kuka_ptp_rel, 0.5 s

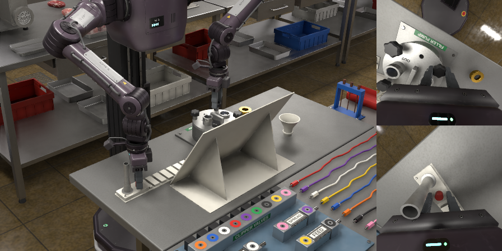R joints 91 59 -124 89 -56 1 60, 461 -375 34, 1 0 -100, -87 49 0, 35. L joints 107 26 -129 127 -55 -6 -153, 325 106 107, 0 0 -100, -40 92 0, 30. Torso joints 836. Base. Camera 1596 -1192 1013, -65 59 -49, 67 75 1

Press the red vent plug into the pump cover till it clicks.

R: PTP_REL {A1 -0.01, A2 -0.06, A3 0.05, A4 -0.08, A5 -0.08, A6 0.14, A7 -0.01}
R: GRIP(0.5)
L: PTP_REL {A1 -0.01, A2 -0.03, A3 0.02, A4 -0.11, A5 -0.05, A6 0.12, A7 -0.07}
L: GRIP(45.4)
